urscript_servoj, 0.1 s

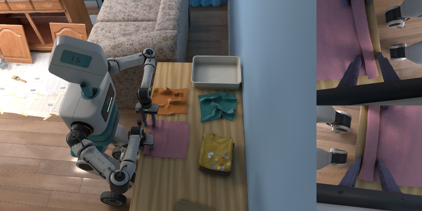R joints 89 39 -106 130 -104 66 3, 322 -78 17, 4 20 -98, 100 0 4, 46. L joints 71 42 -88 131 -109 80 -2, 314 79 18, 3 -21 -98, -100 1 -3, 46. Torso joints 302. Base. Camera 666 -845 1493, -17 58 -79, 98 14 -11
servoj([1.5619, 0.6866, -1.8544, 2.2703, -1.8179, 1.1548, 0.0481]) # right
rq_move(164) # right
servoj([1.2420, 0.7254, -1.5273, 2.2887, -1.8952, 1.3922, -0.0263]) # left
rq_move(164) # left
set_torso([0.302])
set_base([0.000, 0.000, 0.0000])

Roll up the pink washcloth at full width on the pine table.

servoj([1.5594, 0.6947, -1.8528, 2.2696, -1.8107, 1.1487, 0.0379]) # right
rq_move(196) # right
servoj([1.2399, 0.7216, -1.5292, 2.2876, -1.8989, 1.3916, -0.0235]) # left
rq_move(196) # left
